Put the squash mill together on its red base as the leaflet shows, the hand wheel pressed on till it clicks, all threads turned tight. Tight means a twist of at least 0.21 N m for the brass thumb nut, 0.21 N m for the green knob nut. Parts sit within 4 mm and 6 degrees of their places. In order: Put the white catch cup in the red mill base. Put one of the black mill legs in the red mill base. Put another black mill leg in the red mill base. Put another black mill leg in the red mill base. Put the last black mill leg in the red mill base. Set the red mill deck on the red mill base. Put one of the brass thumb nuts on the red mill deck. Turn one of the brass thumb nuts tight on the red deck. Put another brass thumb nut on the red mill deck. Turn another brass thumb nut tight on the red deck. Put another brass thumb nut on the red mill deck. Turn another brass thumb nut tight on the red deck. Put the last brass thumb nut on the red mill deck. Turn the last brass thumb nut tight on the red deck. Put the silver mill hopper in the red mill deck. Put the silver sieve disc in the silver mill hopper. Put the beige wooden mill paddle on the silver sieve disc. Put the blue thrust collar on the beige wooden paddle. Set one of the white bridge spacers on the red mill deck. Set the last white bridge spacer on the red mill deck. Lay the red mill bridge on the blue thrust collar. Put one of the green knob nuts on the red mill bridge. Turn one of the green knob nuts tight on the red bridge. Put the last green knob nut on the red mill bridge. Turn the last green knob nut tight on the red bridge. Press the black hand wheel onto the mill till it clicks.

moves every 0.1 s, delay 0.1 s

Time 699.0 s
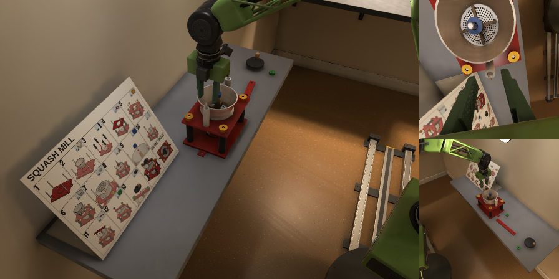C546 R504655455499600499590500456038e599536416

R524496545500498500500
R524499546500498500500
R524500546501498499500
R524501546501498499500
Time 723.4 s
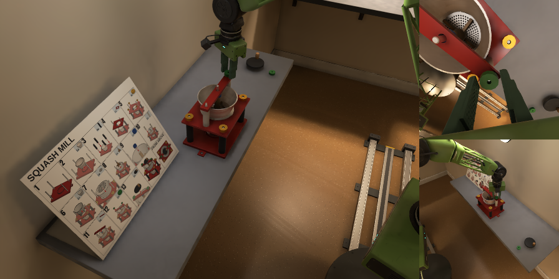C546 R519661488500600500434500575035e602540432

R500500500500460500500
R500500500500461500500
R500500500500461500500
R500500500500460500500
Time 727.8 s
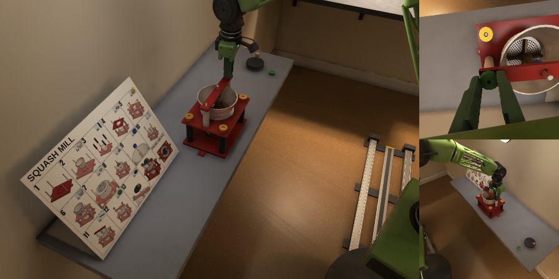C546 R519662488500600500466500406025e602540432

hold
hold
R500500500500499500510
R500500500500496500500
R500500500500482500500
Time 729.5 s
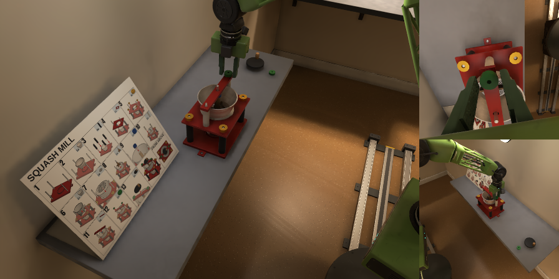C546 R519662488500600500598500481035e602540432

R500500500500460500500
R500499500500460500500
R500500500500460499500
R500500500500460499500
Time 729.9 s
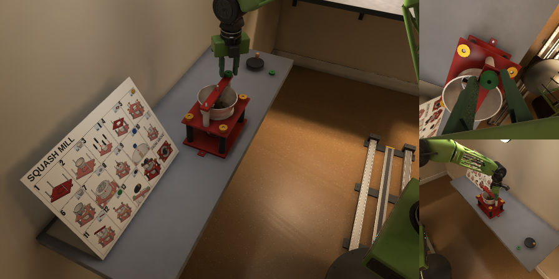C546 R519661488500600500591500541035e602540432

R500500500500459500500
R500500500500459500500
R500500500500460500500
R500500500500460500500
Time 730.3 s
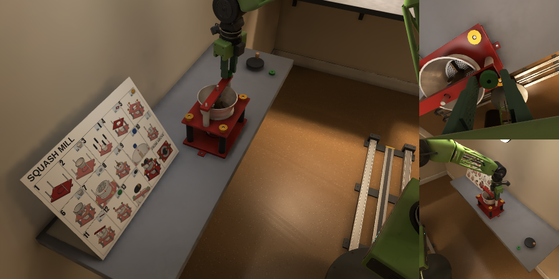C546 R519662488500600500551500586035e602540432

R500499500500460500500
R500500500500460500500
R500501500500460500500
R500500500500459500500
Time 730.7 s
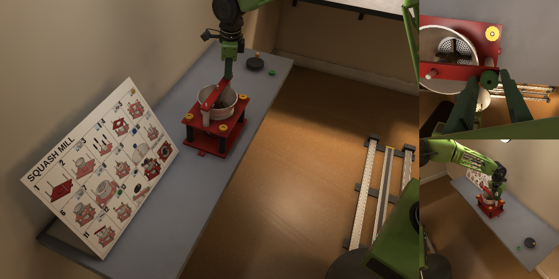C546 R519661488500600500492500600035e602540432

R500500500500459500500
R500500500500460500500
R500500500500460500500
R500500500500460500500
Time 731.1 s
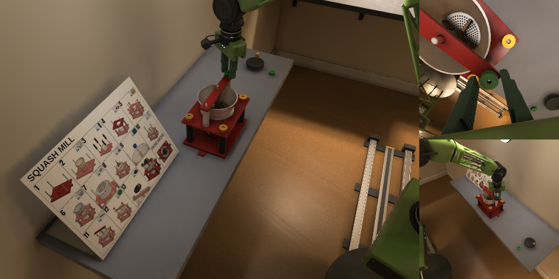C546 R519661488500600500436500577035e602540432

R500500500500460500500
R500500500500460500500
R500500500500459500500
R500500500500459500500
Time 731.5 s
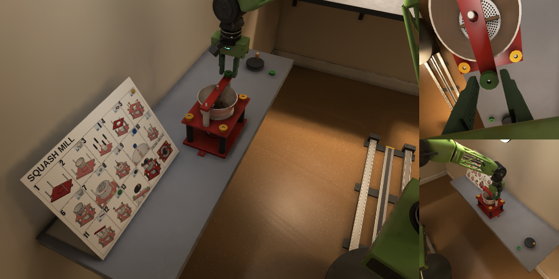C546 R519662488500600500403500525035e602540432

R500500500500460500500
R500500500500460500500
R500499500500468500500
R500500500500485500500
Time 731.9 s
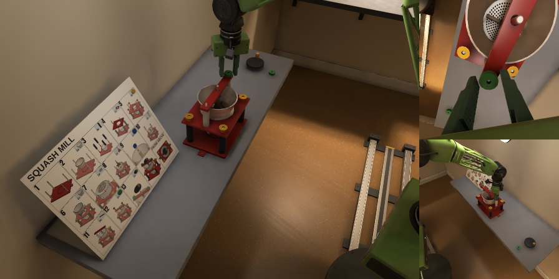C546 R519661488500600500406500466035e602540432

R500501500500497500465
R500500500500501500500
R500500500500509500500
R500500500500524500500
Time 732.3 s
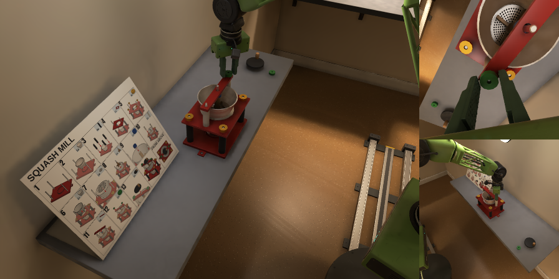C546 R519661488500600500408500461026e602540432

R500500500500536500500
R500500500500540500500
R500500500500540500500
R500500500500540500500
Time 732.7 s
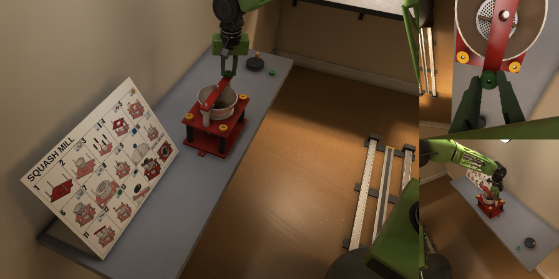C546 R519662488500600500401500513025e602540432

R500500500500540500500
R500500500500541500500
R500500500500541500500
R500500500500540500500
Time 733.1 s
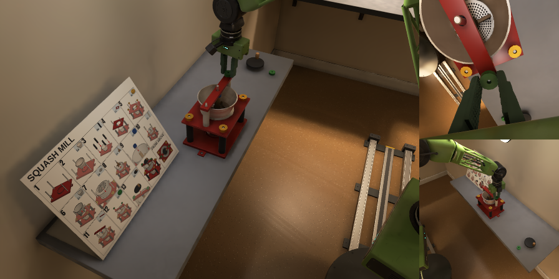C546 R519662488500600500427500568025e602540432

R500500500500540500500
R500500500500540500500
R500500500500541500500
R500500500500541500500
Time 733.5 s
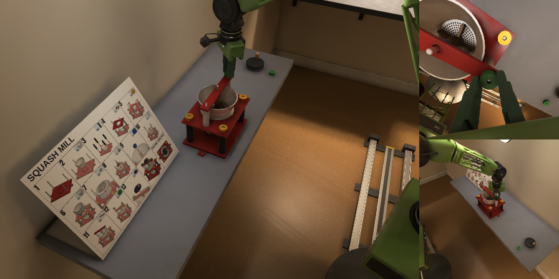C546 R519662488500600500479500598025e602540432

R500500500500540500500
R500500500500540500500
R500500500500540500500
R500500500500540500500
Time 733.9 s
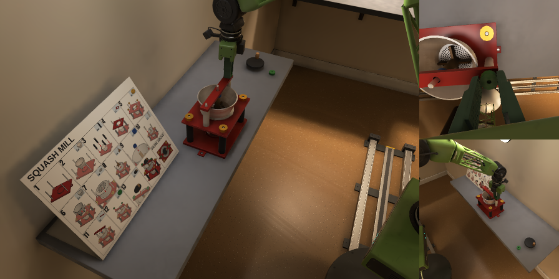C546 R519662488500600500540500592025e602540432

R500500500500541500500
R500500500500541500500
R500500500500540500500
R500500500500540500500
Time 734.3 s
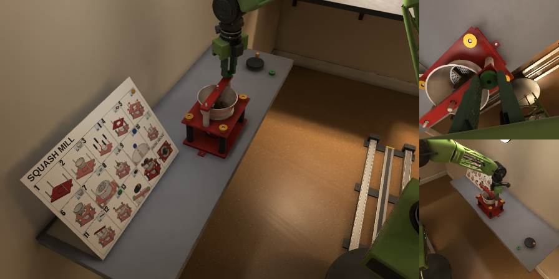C546 R519662488500600500585500552025e602540432

R500500500500541500500
R500500500500541500500
R500500500500540500500
R500500500500540500500
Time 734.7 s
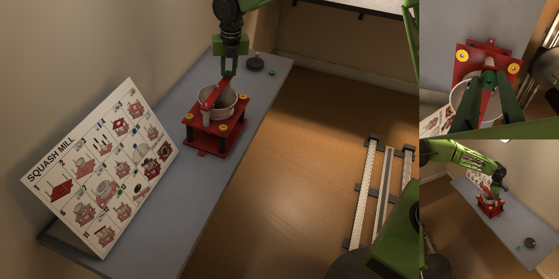C546 R519662488500600500600500493025e602540432

R500500500500540500500
R500500500500540500500
R500500500500541500500
R500500500500541500500
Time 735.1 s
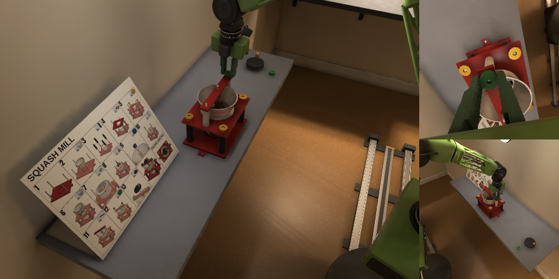C546 R519662488500600500578500437025e602540432

R500500500500540500500
R500500500500540500500
R500500500500541500500
R500500500500541500500
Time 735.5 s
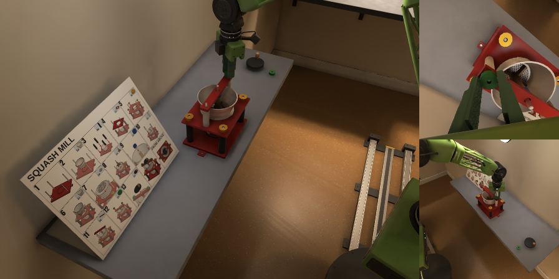C546 R519662488500600500527500404025e602540432

R500500500500540500500
R500500500500539500500
R500500500500527500500
hold
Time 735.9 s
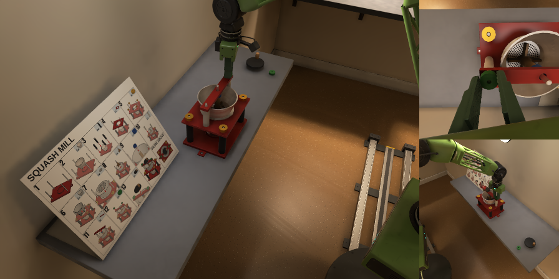C546 R519662488500600500469500405025e602540432

hold
R500500500500499500510
R500500500500496500500
R500500500500483500500
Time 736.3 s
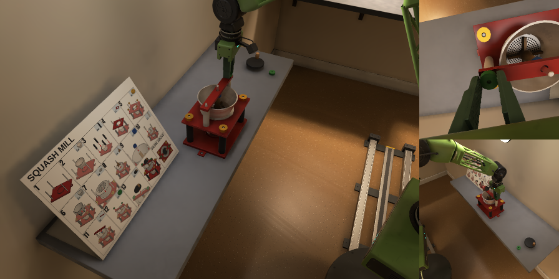C546 R519662488500600500466500406029e602540432

R500500500500469500500
R500500500500462500500
R500500500500461500500
R500500500500461500500
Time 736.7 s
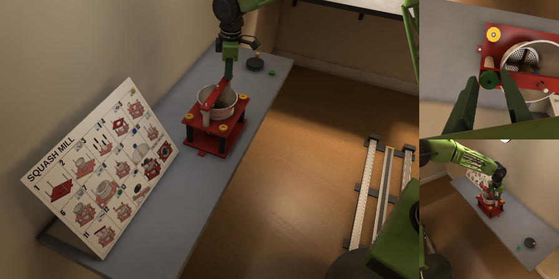C546 R519662488500600500512500401035e602540432

R500500500500461500500
R500500500500460500500
R500500500500460500500
R500500500500461500500
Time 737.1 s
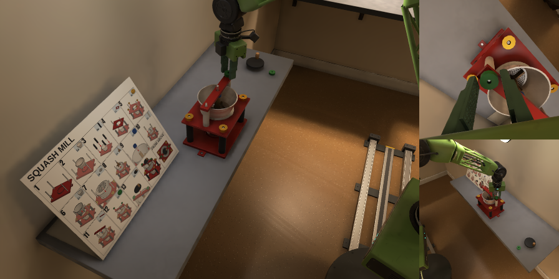C546 R519662488500600500566500425035e602540432

R500500500500461500500
R500500500500460500500
R500500500500460500500
R500500500500461500500
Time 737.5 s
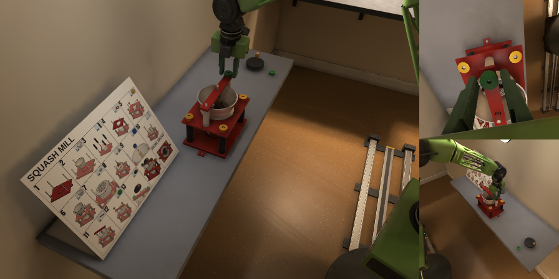C546 R519662488500600500597500476035e602540432

R500500500500461500500
R500500500500460500500
R500500500500460500500
R500500500500461500500
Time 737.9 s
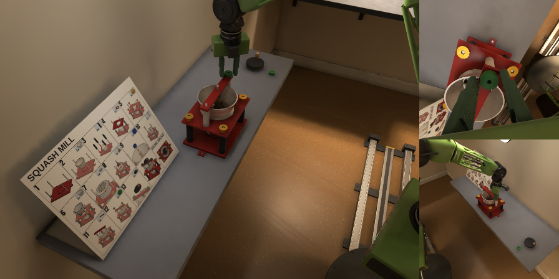C546 R519662488500600500593500536035e602540432

R500500500500461500500
R500500500500460500500
R500500500500460499500
R500500500500461499500
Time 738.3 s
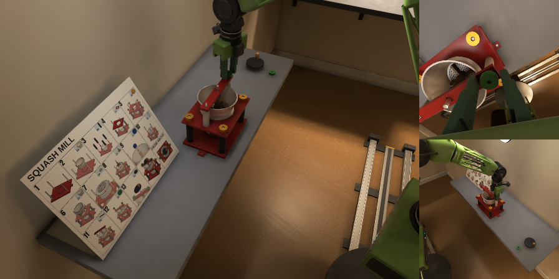C546 R519662488500600500557500582035e601540432

R500500500500461500500
R500500500500460500500
R500500500500460500500
R500500500500461500500
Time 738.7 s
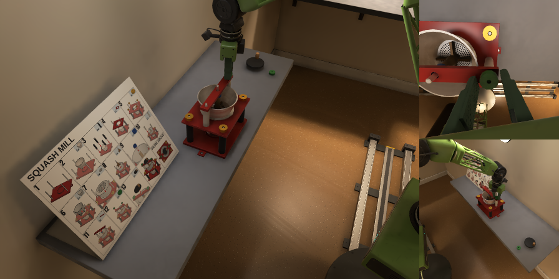C546 R519662488500600500500500600035e601540432

R500499500500464500500
R500500500500478500500
R500501500500493500465
R500500500500500500500
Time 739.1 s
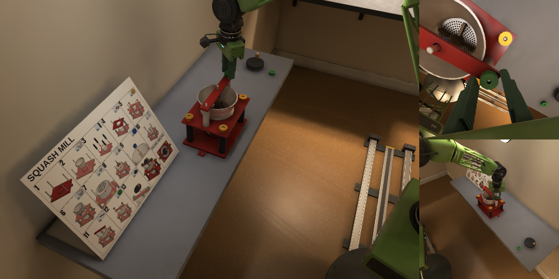C546 R519662488500600500459500591035e602540432

R500500500500504500500
R500500500500517500500
R500500500500530500500
R500500500500537500500
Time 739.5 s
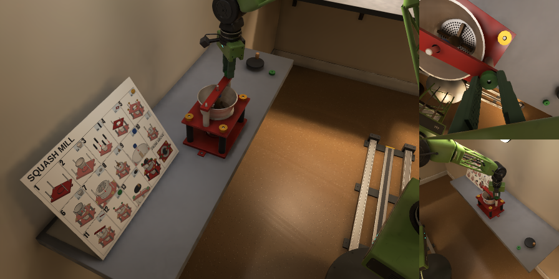C546 R519662488500600500476500597025e601540432

R500500500500539500500
R500500500500539500500
R500500500500540500500
R500500500500540500500
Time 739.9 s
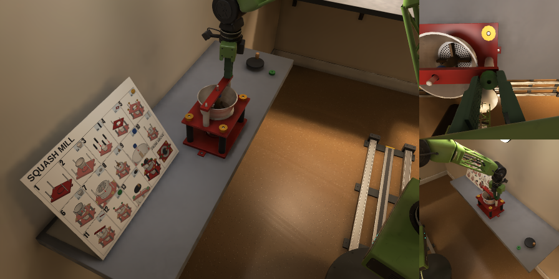C546 R519662488500600500534500594025e601540432

R500500500500539500500
R500500500500539500500
R500500500500540500500
R500500500500540500500
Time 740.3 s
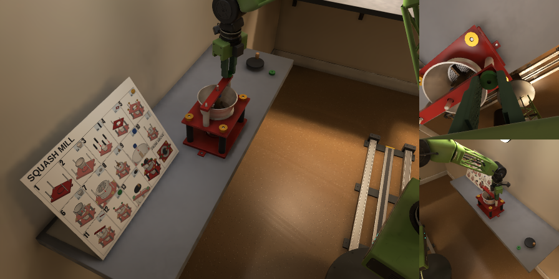C546 R519662488500600500581500558025e601540432

R500500500500539500500
R500500500500539500500
R500500500500540500500
R500500500500540500500
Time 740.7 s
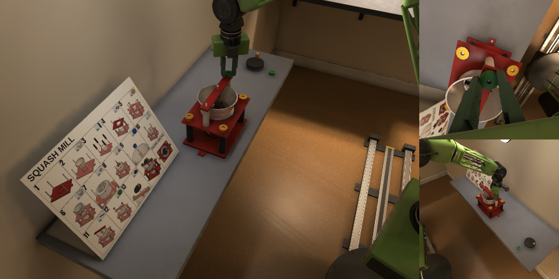C546 R519662488500600500600500502025e601540432

R500500500500539500500
R500500500500539500500
R500500500500540500500
R500500500500540500500
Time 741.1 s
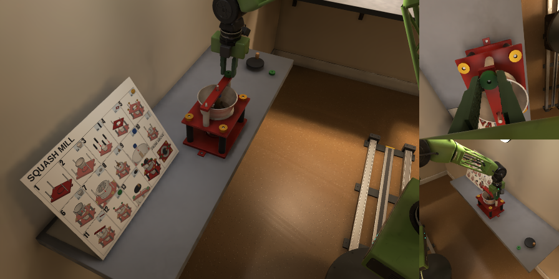C546 R519662488500600500584500445025e602540432

R500500500500537500500
R500500500500524500500
R500500500500510500500
hold
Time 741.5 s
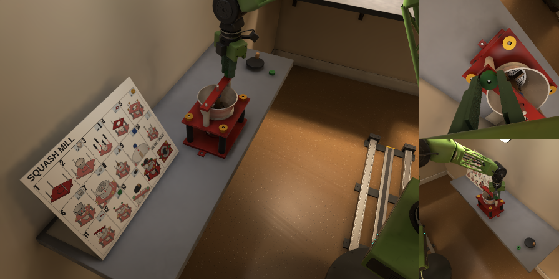C546 R519662488500600500555500416025e602540432

hold
R500500500500515500500
R500500500500526500500
R500500500500520500500
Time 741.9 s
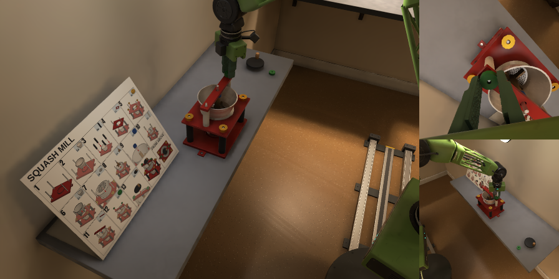C546 R519662488500600500543500410025e602540432

hold
hold
R500500500500502500514
hold
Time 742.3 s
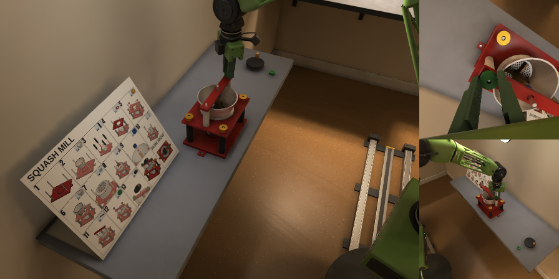C546 R519662488500600500533500406025e602540432

hold
hold
R500498500
R500490500
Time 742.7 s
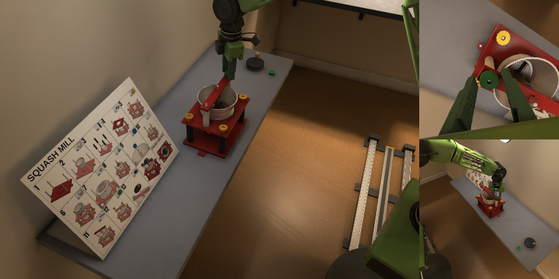C546 R519662488500600500532500405039e602540432

R502482502500498500500
R508478511500489500500
R514479520500480500500
R519486527500473500500
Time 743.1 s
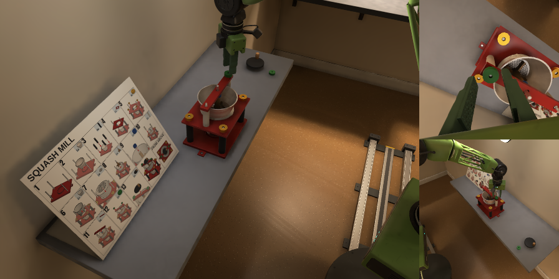C546 R521654491500600500542500409039e606537432

R521493530500468500500
R523498533500466500500
R524500533500466500500
R524504533501466500500
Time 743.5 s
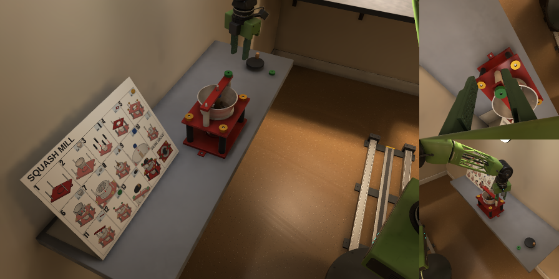C546 R531651504500600499579500439039e611537438

R524509534501465500500
R525513534500465499500
R524517534500465499500
R524522533500465500500
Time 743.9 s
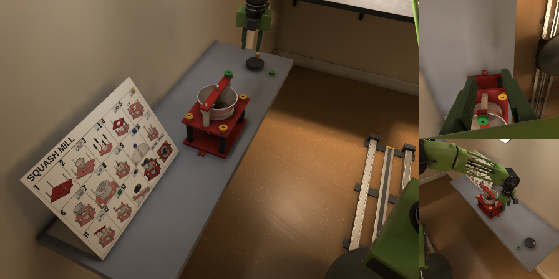C546 R542655519500600499599500488039e614540447

R524525533500465500500
R524529534500465500500
R524531533501465500500
R524533532501466500500
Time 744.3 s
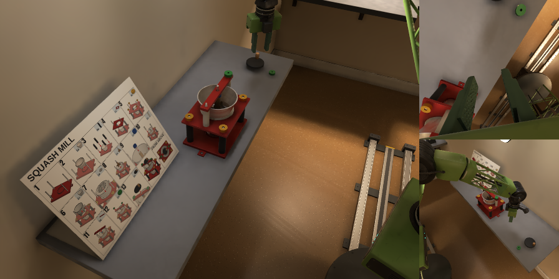C546 R553667534500600499592500540039e615545459

R523535532500467500500
R522537532500468500500
R522537530501468500500
R521537528501470500500
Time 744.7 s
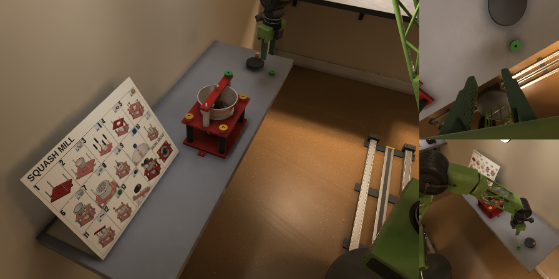C546 R563683548500600499561500579039e615553472

R519533526500473500500
R515527521500478500500
R510518513501485500500
R505509507501492500500
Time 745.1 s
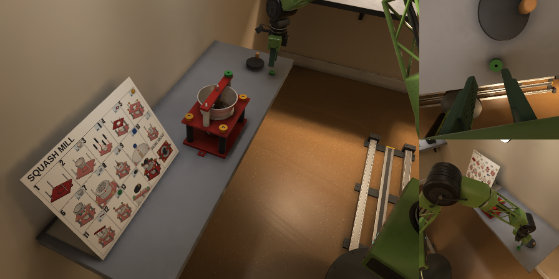C546 R570696558500600500528500596040e616560482

R502503503
hold
hold
R500507500500500500500
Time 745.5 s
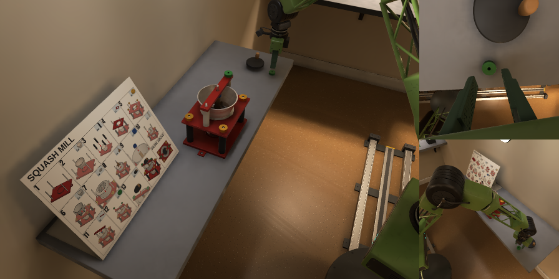C546 R571698559500600500524500597039e616560483

R500516500
R500522500
R500522499
R500518500
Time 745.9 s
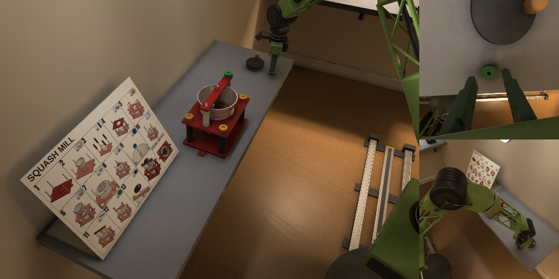C546 R571705559500600500524500597039e614564486

R500513500
hold
R500501500
R500500500500500500460
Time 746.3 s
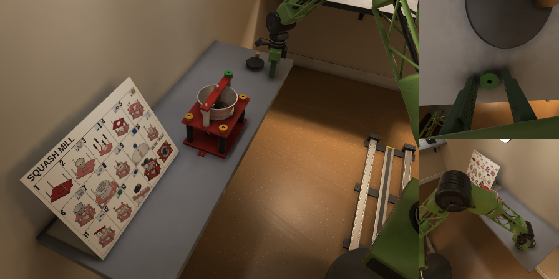C546 R571709559500600500524500597039e613566488

hold
hold
hold
hold
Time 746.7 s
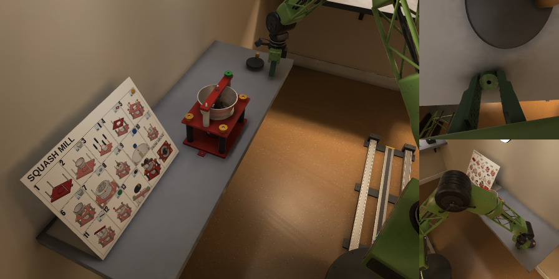C546 R571710559500600500524500597026e613566488

hold
hold
hold
R500490500500499500500
R499479498500498500500
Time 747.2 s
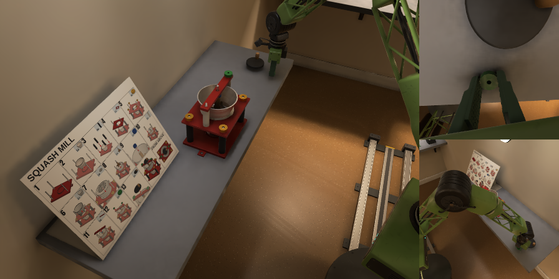C546 R571709559500600500523500597025e614565487

R494469490500493500500
R487466481500486500500
R482464472500480500500
R480466467500477500500
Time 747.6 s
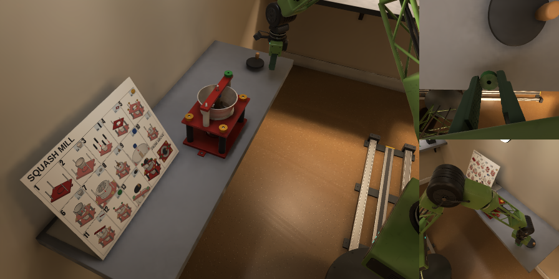C546 R567695553500600500508500600025e615556477

R478467466500476500500
R478468465499476500500
R478469465499475500500
R478469465500475500500
